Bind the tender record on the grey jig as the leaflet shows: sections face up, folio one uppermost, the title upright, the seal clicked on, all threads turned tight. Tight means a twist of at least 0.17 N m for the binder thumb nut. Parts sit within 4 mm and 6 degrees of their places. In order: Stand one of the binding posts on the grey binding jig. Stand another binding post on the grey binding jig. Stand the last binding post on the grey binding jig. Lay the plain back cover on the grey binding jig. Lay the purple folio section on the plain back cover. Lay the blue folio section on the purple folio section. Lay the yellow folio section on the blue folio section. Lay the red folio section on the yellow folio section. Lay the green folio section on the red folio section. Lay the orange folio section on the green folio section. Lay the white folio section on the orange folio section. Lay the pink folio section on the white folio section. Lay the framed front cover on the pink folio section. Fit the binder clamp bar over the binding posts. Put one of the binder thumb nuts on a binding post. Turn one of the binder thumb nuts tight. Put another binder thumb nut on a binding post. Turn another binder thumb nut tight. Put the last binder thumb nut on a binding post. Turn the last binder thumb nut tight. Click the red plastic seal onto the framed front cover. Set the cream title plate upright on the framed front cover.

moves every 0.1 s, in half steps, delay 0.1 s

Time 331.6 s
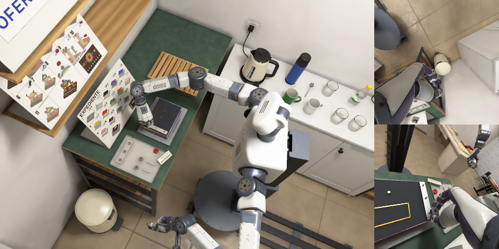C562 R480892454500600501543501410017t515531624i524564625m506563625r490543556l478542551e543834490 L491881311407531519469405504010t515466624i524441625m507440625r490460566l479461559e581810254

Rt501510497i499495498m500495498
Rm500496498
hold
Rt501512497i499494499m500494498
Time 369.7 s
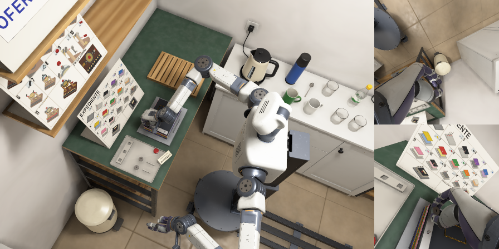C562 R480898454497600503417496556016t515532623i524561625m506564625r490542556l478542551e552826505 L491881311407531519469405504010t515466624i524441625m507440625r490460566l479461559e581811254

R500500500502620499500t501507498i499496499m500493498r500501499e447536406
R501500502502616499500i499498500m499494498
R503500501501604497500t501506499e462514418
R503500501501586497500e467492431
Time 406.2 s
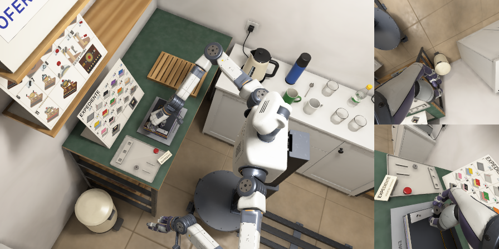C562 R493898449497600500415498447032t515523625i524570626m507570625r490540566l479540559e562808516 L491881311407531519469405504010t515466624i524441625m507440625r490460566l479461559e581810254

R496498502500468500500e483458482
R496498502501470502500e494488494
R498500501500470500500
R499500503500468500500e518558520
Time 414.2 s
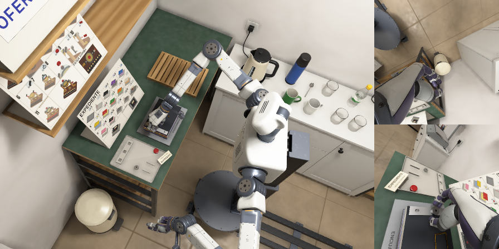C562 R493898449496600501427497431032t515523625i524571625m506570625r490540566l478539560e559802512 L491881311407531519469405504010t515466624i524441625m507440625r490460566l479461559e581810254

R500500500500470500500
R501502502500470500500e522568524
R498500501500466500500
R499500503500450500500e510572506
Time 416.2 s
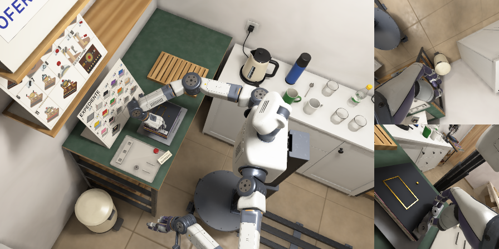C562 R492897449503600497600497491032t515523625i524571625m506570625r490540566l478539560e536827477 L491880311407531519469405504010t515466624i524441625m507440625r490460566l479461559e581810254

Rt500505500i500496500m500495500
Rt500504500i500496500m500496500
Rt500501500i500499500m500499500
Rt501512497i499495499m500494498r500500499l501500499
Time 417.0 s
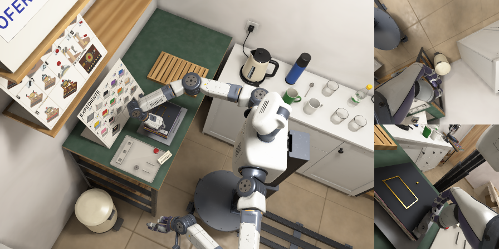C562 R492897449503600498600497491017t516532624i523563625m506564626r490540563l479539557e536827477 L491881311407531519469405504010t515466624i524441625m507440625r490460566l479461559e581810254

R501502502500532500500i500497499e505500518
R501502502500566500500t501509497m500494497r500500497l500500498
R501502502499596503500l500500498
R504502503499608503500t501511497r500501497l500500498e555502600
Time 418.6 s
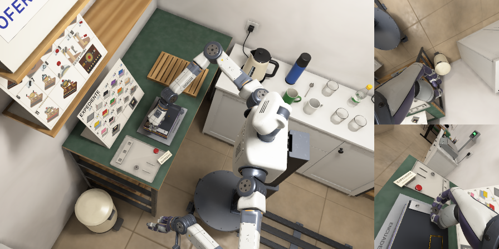C562 R493898449495600500434497425016t516533624i524563625m506563625r490543556l478542551e560805514 L491880311407531519470405504010t515466624i524441625m507440625r490460566l479461559e581810254

R502502499499528498500t501513496m500492497
R502502499499528498500t502512496e512526514
R501502502500530500500t502511497i499495499
R498502501500530500500
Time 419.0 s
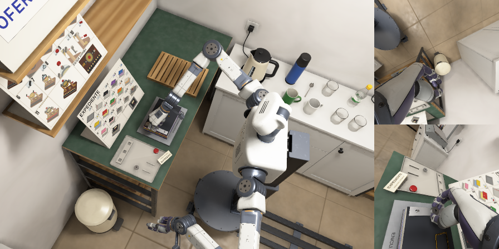C562 R493898449496600501419497441016t515532624i524563624m506563625r490543556l478542551e562807515 L491881311407531519469405504010t515466624i524441625m507440625r490460566l479461559e581811254

R498500501500530500500
R500502500500548500500m500493497
R499502498501578502500t501511497i499496499e493550495
R500502500501598502500t501510497m500494498
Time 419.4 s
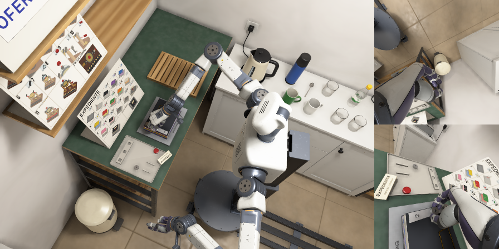C562 R493898449496600502407497462016t516532624i524563625m506563625r490543556l478542551e563814516 L491881311407531519469405504010t515466624i524441625m507440625r490460566l479461559e581810254

R497502499501608502500t501509497e449544453
R497502499500612500500
R497502499500612500500e434534424
R497502499502612499500t501511497i499495498
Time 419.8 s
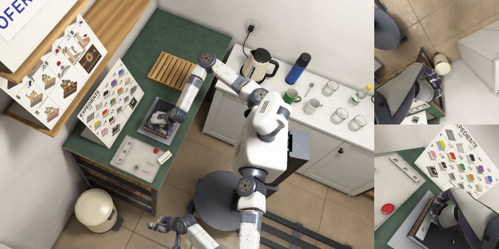C562 R492898449497600504407496537017t516532624i524563625m506563625r490543556l478542551e554823508 L491881311407531519469405504010t515466624i524441625m507440625r490460566l479461559e581810254

R497502499502612499500t501513496i498494498m500493497e445536416
R500502500502606499500t501514496m500493497e452520421
R500502500501596497500t502515495m500492497e456492428
R500500500501568497500t502516495i499493498e467476447
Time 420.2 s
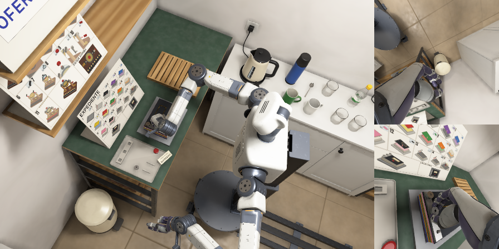C562 R492898449501600504473496596016t516532624i523563625m506563625r490543556l478542551e541829488 L491881311407531519469405504010t515466624i524441625m507440625r490460566l479461559e581810254

R500500500502534499500t502517495
hold
hold
Rt501514496
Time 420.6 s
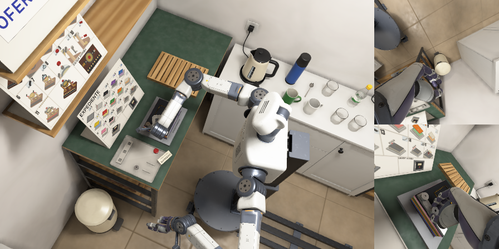C562 R492898449502600505496495600016t516532624i524563625m506563625r490543556l478542551e539827484 L491881311407531519469405504010t515466624i524441625m507440625r490460566l479461559e581810254

Rt501512496i499494498m500493497
Rt501511497i499495499e507524505
Rm500494498e513544507
Rt501510497e515548506
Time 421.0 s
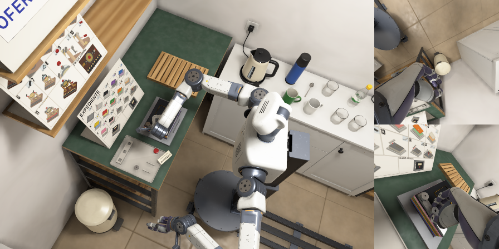C562 R492898449503600505495495600016t516532624i524563625m506563625r490543556l478542551e539829484 L491881311407531519469405504010t515466624i524441625m507440625r490460566l479461559e581810254

Rt500508498i499497499m500496498e514542504
R500500500500496500500t500503499i500499499m500498499
R500500500500486500500t500499500i500501500m500501500e499486507
R500498500501452502500t500497500i500503500m500503500e498442526
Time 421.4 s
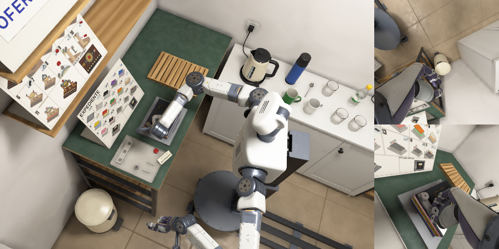C562 R492898449503600505491496599018t516531624i524564625m506564625r490543556l478542551e541835486 L491881311407531519469405504010t515466624i524441625m507440625r490460566l479461559e581810254

R500498500500416500500t500495500i500505500m500505500e515436553
R504500503499396498500t500493500i500506500m500506500r500500503l500499504
R505500502499388498500t500495500r500499503l500499503
R503500501499386498500r500498507l501498506
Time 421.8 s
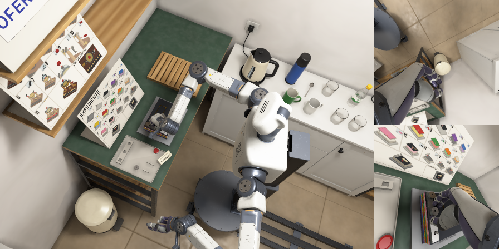C562 R492898449500600506435496576030t516525624i524569625m506569625r490542557l478541553e545826495 L491881311407531519469405504010t515466624i524441625m507440625r490460566l479461559e581810254

R501498502499388498500m501500500r500499504l500499503e563464577
R503500501498388501500t499500500r500500504l500500503
R502498499498390501500r500500502l500500502e562466560
R501498502497400499500r500500502l501499502
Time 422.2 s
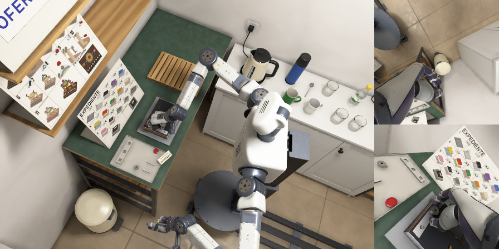C562 R493898449497600504400497501032t515523624i524570625m507570625r490541563l478540557e557819511 L491881311407531519469405504010t515466624i524441625m507440625r490460566l479461559e581810254

R499498503497412499500r500500502l501500501e517444514 Le502500499
R498500501497424499500l501500501
R494496501498448501500r500499501
R496496500498470501500r500499501
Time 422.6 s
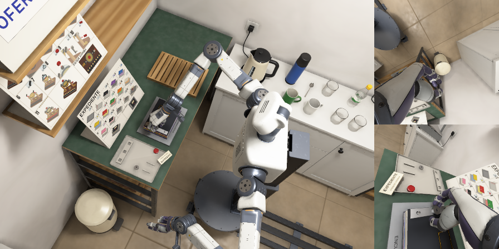C562 R493898449496600502418498443032t515523624i524570625m507570625r490541565l479539559e562808515 L491881311407531519469405504010t515466624i524441625m507440625r490460566l479461559e581810254

R500500500500476500500
R499500503500478500500e476454468
R495498503500480500500
R496498500500480500500
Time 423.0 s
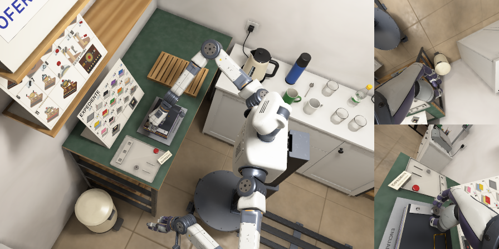C562 R493898449495600501430497429032t515523624i524570625m507570625r490540566l479539559e557797509 L491880311407531519469405504010t515466624i524441625m507440625r490460566l479461559e581810254

R500502500500478500500
R502500504500478500500
R501500502500478500500
R500500500500476500500
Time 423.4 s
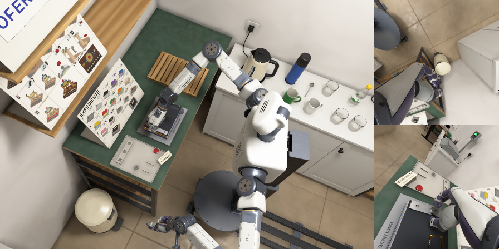C562 R493897449495600500442497419032t515523624i524570625m507570625r490540566l479539559e561806514 L491880312407531519469405504010t515466624i524441625m507440625r490460566l479461559e581810254

R500500500500458500500
R498500501499436498500e494556494
R499502503499424498500
R496500502500410500500
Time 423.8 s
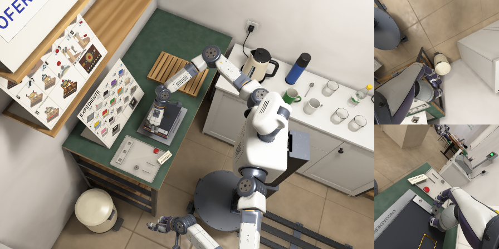C562 R493897449497600498476497403032t515523624i524570625m507570625r490540566l479539559e561817515 L491880311407531519470405504010t515466624i524441625m507440625r490460566l479461559e581810254

R497502499500396500500e438528436
R496500497502386499500
R496500497502384499500
R497500499502386499500e429506395
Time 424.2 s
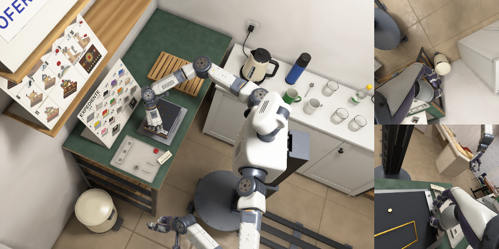C562 R492898449499600496559497420032t515523624i524570625m507570625r490540566l479539559e546826497 L491881311407531519469405504010t515466624i524441625m507440625r490460566l479461559e581810254

R497500499504386498500
R497498499504398498500e453492405
R499500498504414498500
R496498502504446500500
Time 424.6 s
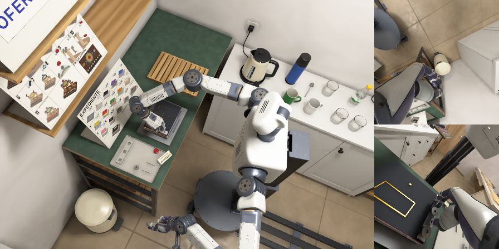C562 R492897449503600496598496482032t515523624i524570625m507570625r490540566l479539559e536825478 L491881311407531519469405504010t515466624i524441625m507440625r490460566l479461559e581810254

hold
R499500503503496501500
hold
Rt500504500i500497500m500495500
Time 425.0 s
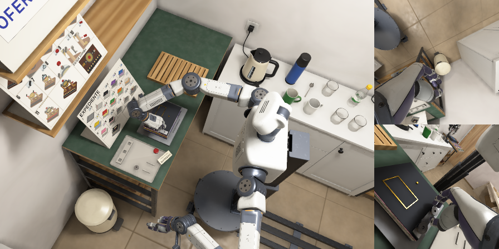C562 R492897449504600497600496492032t515523624i524570625m507570625r490540566l479539559e535825476 L491880311407531519469405504010t515466624i524441625m507440625r490460566l479461559e581810254

R500500500
Rt500504500i500496500m500495500
R501502502t500503500i500496500m500496500
Rt500503500
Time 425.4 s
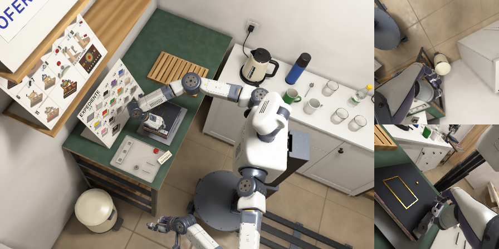C562 R492897449503600498600496491023t515528624i524567625m507565625r490540566l479539559e535825476 L491881311407531519469405504010t515466624i524441625m507440625r490460566l479461559e581810254

Rt500501501m500499500
R500500500t501510497i499497499m499495498r500500499l500500499
Rt502517494i499494498m499492496r500500497l500500497
Rt502514496i499496499m500493497
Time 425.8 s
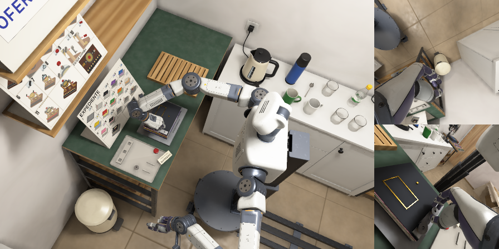C562 R492898449503600498600496491018t515530624i524564625m506563625r490540565l479539559e535825476 L491881311407531519469405504010t515466624i524441625m507440625r490460566l479461559e581810254

R500500500500506500500t501513496i499495499m500492497r500500497l501500497
R501500502500518500500t501515495i499493498m500491496r500500497
R501502502499554503500t501516495l501501498
R503502501499588503500r500500497l500500498e530502572
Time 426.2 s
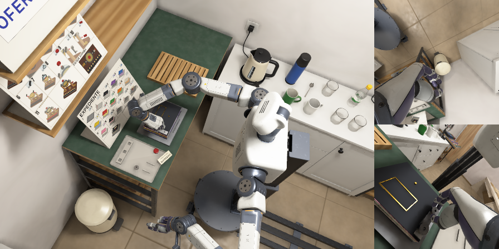C562 R492898449503600498598497480017t515531623i524563625m506562625r490540561l479539555e535825477 L491881311407531519469405504010t515466624i524441625m507440625r490460566l479461559e581810254

R502502504498606501500t502518494i499493498m499490496l500500498
R502502504498612501500t502520493i498492498r500501497l500500498e557496601
R504502503498614501500t503520493l500501498
R503500501498612501500e575488596
